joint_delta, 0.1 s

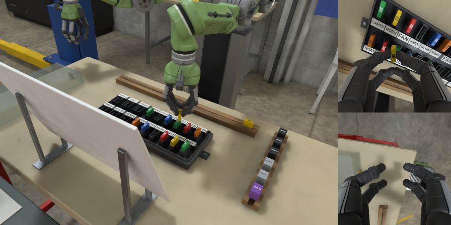R joints 37 -11 67 60 114 155 -113, 414 -450 117, 0 0 -100, -99 -17 0, 32, tips 18 -24 146, 18 24 146, -18 24 146, -18 -24 146. L joints -3 11 65 27 133 130 -110, 587 175 108, -2 0 -100, 41 -91 -1, 1, tips 18 6 146, 18 -11 146, -18 -4 145, -18 4 145. Torso joints 776. Base. Camera 1112 459 530, -69 -42 -59, -54 84 4

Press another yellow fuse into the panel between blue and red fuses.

R501500501499500501499501t500500500i500500500m500500500r500500500 L478612404451547428410499t500461469i500554449m500546453r500452451 B500500500
